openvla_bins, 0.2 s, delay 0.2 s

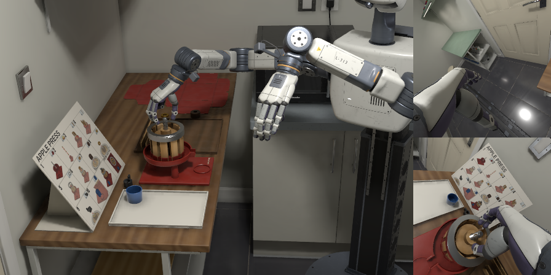R -147 -67 1971, 3 88 47, -91 22 -35, 45, tips 15 17 124, 24 76 125, 7 77 125, -10 40 66, -22 39 59. L 164 -31 1447, 4 89 46, 59 -39 71, 96, tips 15 12 123, 21 -106 124, 4 -106 125, -13 -107 122, -28 -104 102. Base. Camera 1059, -4 -89 -46

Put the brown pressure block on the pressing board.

134 119 155 128 128 128 146 128 126 128 128 130 128 128 130 128 128 128 128 128 128 128 128 128 128 128 128 128 255 128 128 128 128 128 128 128 128 128 128 128 128 128 128 128 128 128 128
